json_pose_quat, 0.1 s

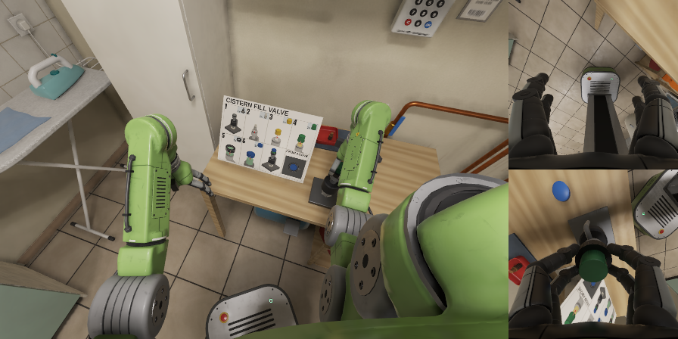R 434 -448 192, 0 0 -100, -61 79 0, 38, tips 19 -26 146, 18 27 146, -18 28 146, -18 -27 146. L 450 89 267, 0 0 -100, 0 -100 0, 126, tips 18 74 147, 18 -74 147, -18 -74 147, -18 74 147. Base. Camera 100 -22 838, 54 -16 -82, -29 -96 0
{"right": {"position": [0.434, -0.448, 0.192], "rotation": [0.001, 0.322, -0.947, 0.000], "gripper": 0.038, "thumb": [0.019, -0.026, 0.146], "index": [0.018, 0.027, 0.146], "middle": [-0.018, 0.028, 0.146], "ring": [-0.018, -0.027, 0.146]}, "left": {"position": [0.450, 0.089, 0.267], "rotation": [0.001, -1.000, 0.000, 0.001], "gripper": 0.126, "thumb": [0.018, 0.074, 0.147], "index": [0.018, -0.074, 0.147], "middle": [-0.018, -0.074, 0.147], "ring": [-0.018, 0.074, 0.147]}, "base": [0.000, 0.000, 0.000]}

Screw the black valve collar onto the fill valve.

{"right": {"position": [0.435, -0.448, 0.190], "rotation": [0.002, 0.061, -0.998, -0.001], "gripper": 0.023, "thumb": [0.018, -0.012, 0.142], "index": [0.018, 0.005, 0.139], "middle": [-0.018, 0.005, 0.138], "ring": [-0.016, -0.005, 0.139]}, "left": {"position": [0.450, 0.090, 0.266]}}
